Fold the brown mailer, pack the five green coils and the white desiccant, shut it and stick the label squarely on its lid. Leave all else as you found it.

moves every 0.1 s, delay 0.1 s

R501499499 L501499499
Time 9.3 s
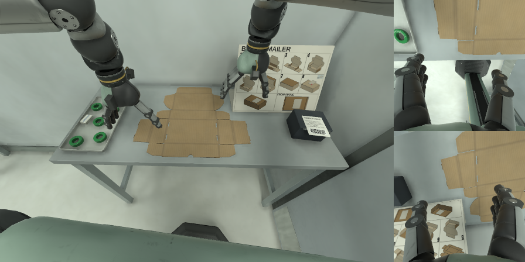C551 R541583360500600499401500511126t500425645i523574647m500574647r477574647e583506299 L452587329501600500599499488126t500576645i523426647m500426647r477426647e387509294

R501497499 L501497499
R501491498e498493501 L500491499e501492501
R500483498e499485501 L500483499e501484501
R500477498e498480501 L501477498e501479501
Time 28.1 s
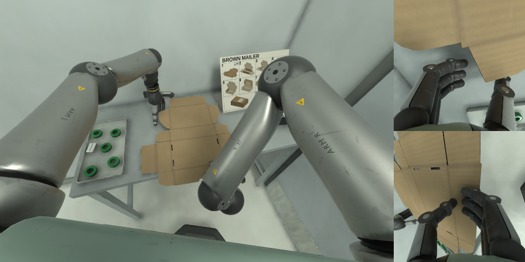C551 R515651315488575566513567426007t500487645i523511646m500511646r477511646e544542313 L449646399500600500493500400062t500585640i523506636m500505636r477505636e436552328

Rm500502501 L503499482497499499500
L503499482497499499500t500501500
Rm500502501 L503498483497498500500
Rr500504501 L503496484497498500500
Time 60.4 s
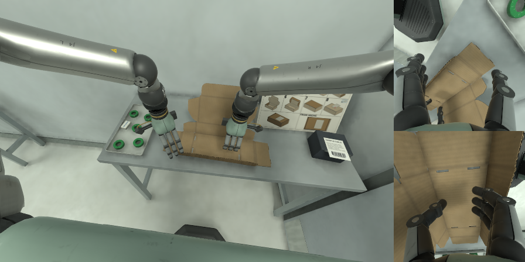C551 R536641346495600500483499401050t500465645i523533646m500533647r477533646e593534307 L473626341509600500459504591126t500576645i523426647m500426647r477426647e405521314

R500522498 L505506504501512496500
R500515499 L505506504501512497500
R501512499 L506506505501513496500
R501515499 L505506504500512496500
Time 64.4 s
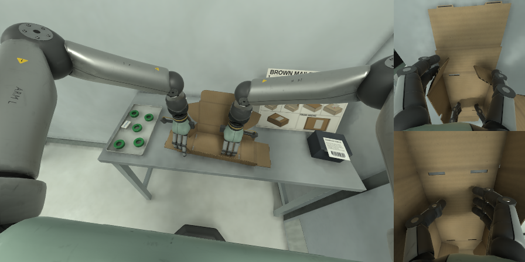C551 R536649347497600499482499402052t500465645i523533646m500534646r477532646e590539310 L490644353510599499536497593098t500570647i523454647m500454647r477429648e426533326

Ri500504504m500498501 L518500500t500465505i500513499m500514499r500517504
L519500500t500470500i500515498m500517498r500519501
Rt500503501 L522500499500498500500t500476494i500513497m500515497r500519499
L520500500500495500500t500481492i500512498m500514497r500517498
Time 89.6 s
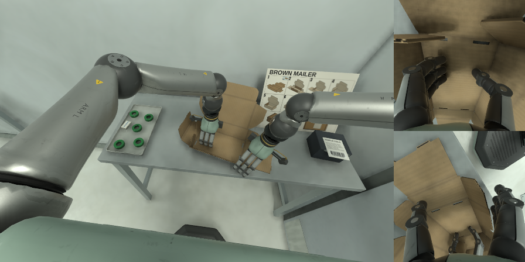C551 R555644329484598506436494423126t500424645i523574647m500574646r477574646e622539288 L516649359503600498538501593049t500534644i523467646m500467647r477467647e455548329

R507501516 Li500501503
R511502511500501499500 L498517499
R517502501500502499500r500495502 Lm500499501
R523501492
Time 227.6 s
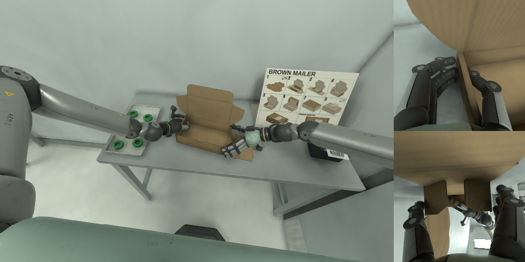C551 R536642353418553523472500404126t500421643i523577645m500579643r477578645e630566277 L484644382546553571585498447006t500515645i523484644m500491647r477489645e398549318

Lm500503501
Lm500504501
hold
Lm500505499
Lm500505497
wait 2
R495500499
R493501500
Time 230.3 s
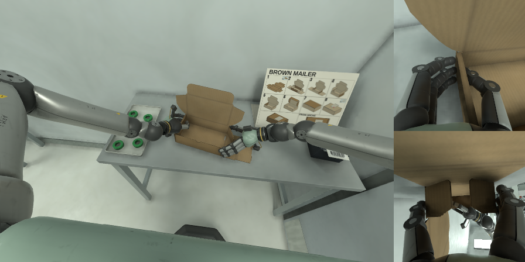C551 R533643353418553523473500404126t500424644i523577645m500579643r477581643e629567278 L484643381545554571585499447006t500512645i523484644m500489647r477489645e396550315

Rr500497502
Rr500498501
Lm500500499
Rt500501500 Lm500499498
Rr500498501 Lm500498499
Lm500500498
Li500501500m500504498r500501499
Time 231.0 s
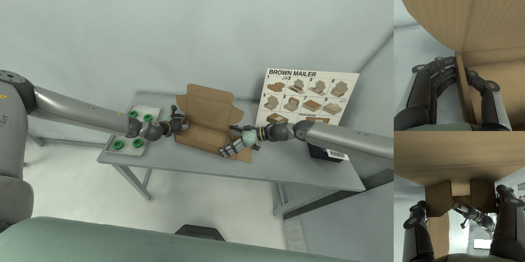C551 R533643353418553523473500404126t500425644i523577645m500579643r477583642e629567278 L484643381545554571585499447007t500511644i523484644m500486646r477488645e396550315

Li500502500m500507498
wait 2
Li500501500m500503500r500501500
Lm500505500
Lm500507500
Li500502499r500502500
Lm500509498r500503500
Li500503499m500510497r500502500
hold
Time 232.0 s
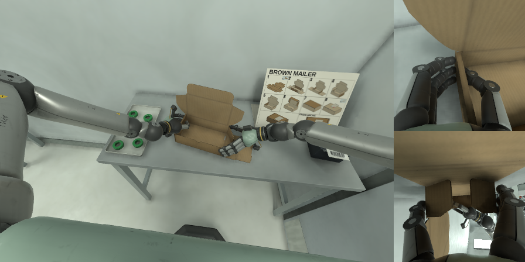C551 R533643353418553523473500404126t500425644i523577645m500579643r477583642e629567278 L484643381545554571585499447006t500512644i523485644m500488648r477489645e396550315

Rt500495497m500496503r500494503
Rt500492496r500492504
Rt500491495
Rt500497499m500495503r500492504
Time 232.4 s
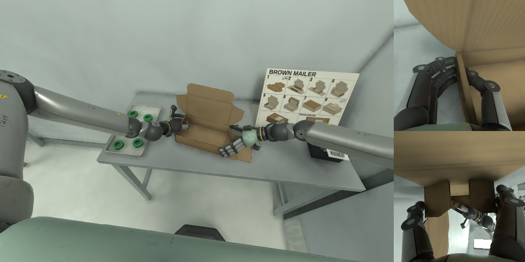C551 R533643353418553523473500404126t500419641i523577645m500577645r477579644e629567278 L484643381545554571585499447006t500512645i523485644m500488648r477489645e396550316

Rt500502501
Rm500497502
Rt500504502m500502500r500498501
Rt500506503m500505498r500501500
Rm500508496r500502499
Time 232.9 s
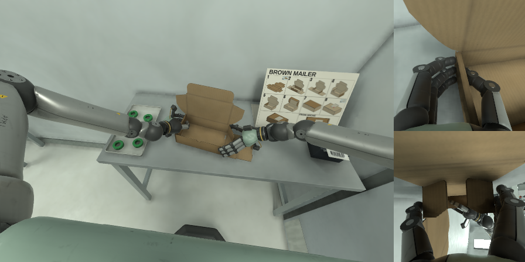C551 R533643354418553523473500404126t500420642i523577645m500578645r477579645e629567278 L484643381545554571585499447006t500512645i523485644m500488648r477490645e396550316

Rm500504498r500503499
Rm500500499r500502498
hold
Rr500501498
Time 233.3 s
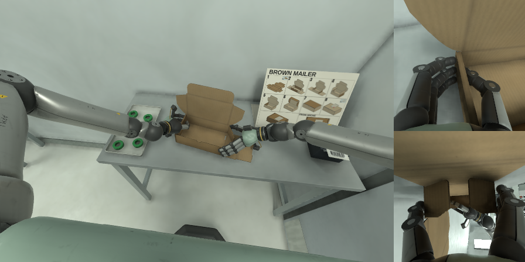C551 R533643354418553523473500404126t500423643i523577645m500580644r477582643e629567278 L484643381545555571585499447006t500512645i523486644m500489648r477490645e396550316

hold
Rr500496503
Rm500499501
R499499499m500497502
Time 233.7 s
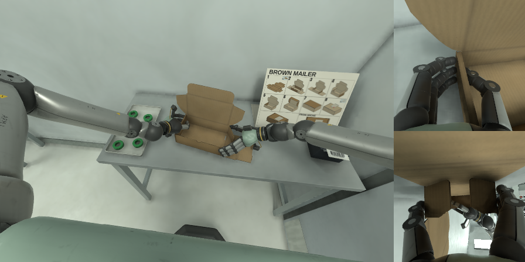C551 R533643353418553523473500404126t500423643i523577645m500580644r477582643e629567278 L484643381545554571585499447006t500512645i523486644m500489648r477490645e396550315

Rm500499501r500493504
Rr500491504
Rr500491504
Rr500493503 Lt500506500i500496500m500498500r500496501
Lt500511499i500493499m500496500
Lm500495500
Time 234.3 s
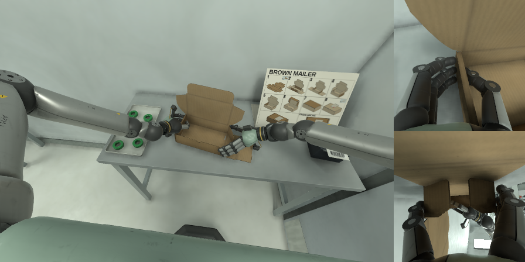C551 R533643353418553522473500404126t500423643i523577645m500579645r477580644e629567278 L484643381545554571585499447012t500516645i523483644m500486648r477488646e396550316

Lt500510499i500498500
Lt500505499i500501501m500500499
Lt500498500m500502500
Lt500494500i500502500m500503500
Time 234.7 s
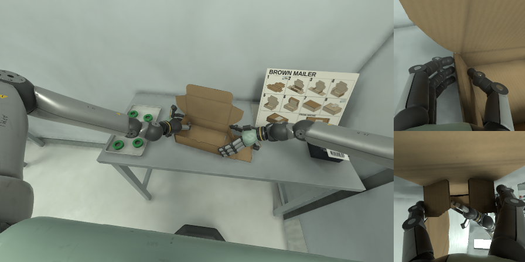C551 R533643353418553522473500404126t500423643i523577645m500579645r477580644e628567278 L484643381545554571585499447023t500525644i523481644m500484648r477486646e396550316

Lm500504500
Lm500506500
Lm500508499
Lm500509498
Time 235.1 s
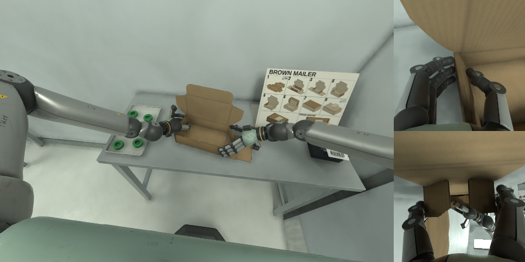C551 R533643353418553523473500404126t500423643i523577645m500579645r477580644e629567278 L484643381545554571585499447018t500522645i523482644m500486649r477486646e396550316

Lm500510497
Lm500509496
Lm500507496
hold
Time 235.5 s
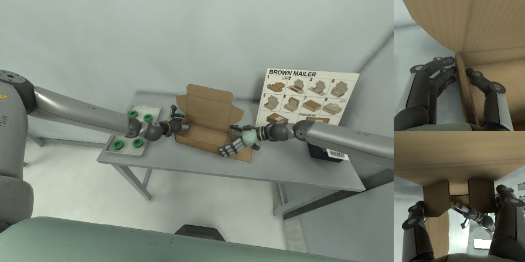C551 R533643353418553523473500404126t500423643i523577645m500579645r477580644e629567278 L484643381545554571585499447015t500521645i523482644m500488648r477486646e396550315

hold
L501498499500500498500t500501501i500498503m500503499r500503501e497506499
L500498499501500496500i500499503r500504500e494510496
L499498498501501496500i500500502m500503499r500505500e492512495
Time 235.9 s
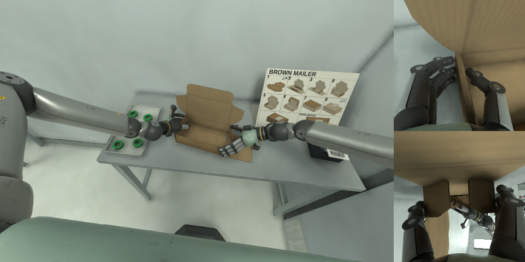C551 R533642353418553523473500404126t500422643i523577645m500579645r477580644e629567278 L484642381546553571585497447017t500522645i523480646m500487648r477488647e394551315

L500497498501501496500i500504501r500506500
L499497499501500495500i500505500r500501500
Rr500499500 L500499499501500496500i500505500
L500498499502500496500t500499499i500505500r500500499
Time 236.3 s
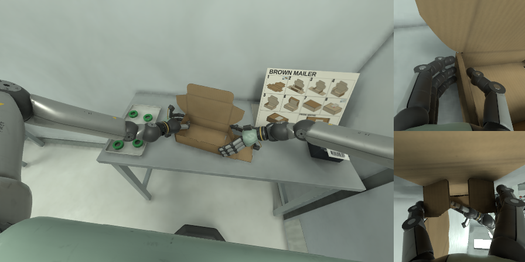C551 R533642353418553523473500404126t500422643i523577645m500579645r477580644e629567278 L484642381550549572584492447018t500523646i523485647m500487648r477489647e392555313

L500497499502500496500i500505500
L500498499501501496500i500505500
Rr500497501 L500498499501501496500t500496499i500501499m500504498r500503499e502500501
Rr500495502 L499498499501500497500t500492498i500502499m500506498r500505499
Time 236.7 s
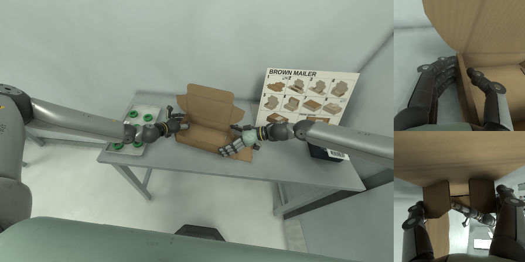C551 R533643353418553523473500404126t500423643i523577645m500579644r477581643e629567278 L484641381553545572583488446018t500523645i523487647m500488648r477488647e392556312

R500500499 Lt500489497i500503498m500507497r500507498
hold
Li500504498m500508497r500507497
Lr500508497
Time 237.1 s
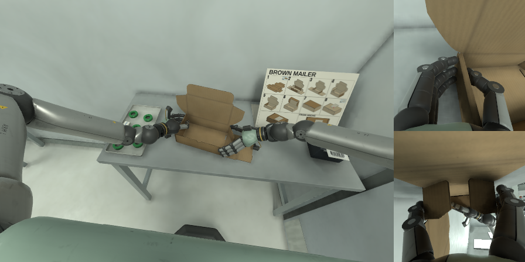C551 R533643353418553523473500404126t500423643i523577645m500579644r477580643e629567278 L484641381553544572584488447010t500517644i523489646m500490647r477490647e392556312

Li500503499m500507498
hold
hold
hold
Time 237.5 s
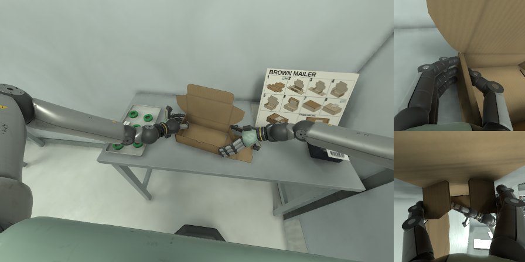C551 R533643353418553523473500404126t500423643i523577645m500579644r477580643e629567278 L484641381553544572584488447008t500517644i523491645m500491647r477491647e392556312

Rt500493496r500499501
Rt500488494r500496503
Rt500488493
Rt500494497r500495503
Rt500502501r500494503
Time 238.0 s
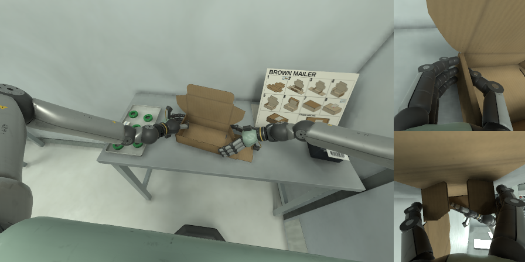C551 R533643353418553523473500404126t500413638i523577645m500579644r477580644e629567278 L484641381553544572584488446008t500517644i523491645m500491647r477491647e392557312

Rt500505503r500494503
Rr500495502
Rr500498500
Rr500501499
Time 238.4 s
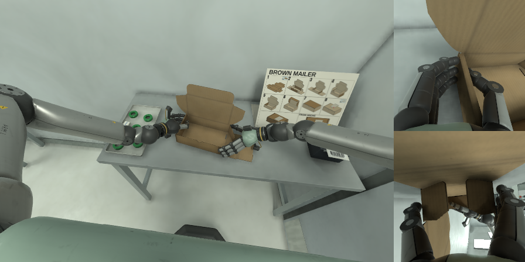C551 R533643353418553522473500404126t500417640i523577645m500579644r477578645e629567278 L484641381553544573584488446008t500517644i523491645m500491647r477491647e392557312

Rr500503498
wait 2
Rr500499500 L500500499
Rr500498501 L501501499
L501502499
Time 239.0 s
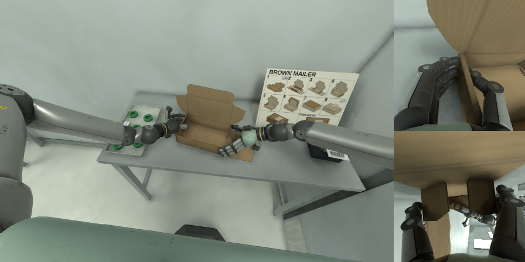C551 R533643353418553523473500404126t500417640i523577645m500579644r477581643e629567278 L484642381553544572583488446008t500517644i523491645m500492647r477492646e392557312

hold
Rr500498501 L500501498
Rr500498502
Rr500496503
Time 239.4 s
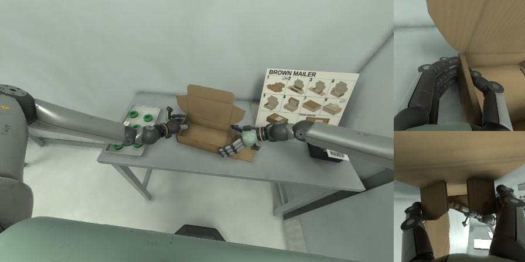C551 R533643353418553523473500404126t500417640i523577645m500579644r477580644e629567278 L485642381553544572583488446008t500517644i523491645m500492647r477492646e392557313

Rr500496503
Rr500495503
Rr500495502 L500501498501499499500
Rr500501499 L501503498501498499500
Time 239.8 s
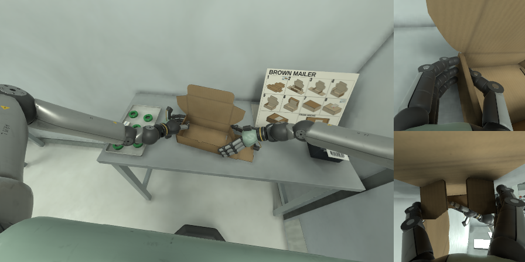C551 R533643353418553523473500404126t500417640i523577645m500579644r477579645e629567278 L484643381553544573584487447008t500517644i523491645m500492647r477492646e392557313

Rr500504497 L501504498501498500500
Rt500501500 L501505499502499500500t500495499r500506498e509504506
Rr500503497 L501506499503499499500i500501500e511505507
Rr500499500 L500507499e508508505
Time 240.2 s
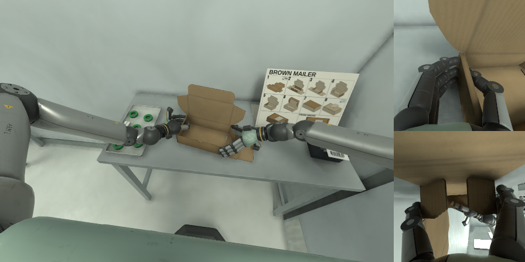C551 R533643354418553523473500404126t500418640i523577645m500579644r477582643e629567278 L485643381552545573585487448007t500517644i523492645m500493646r477493646e394557314

Rr500497502 L500509499504499500500t500494498i500501500m500504499e509509505
L500510499t500493497m500505498r500504498e511510506
Rt500499500 L500510499504500499500
hold
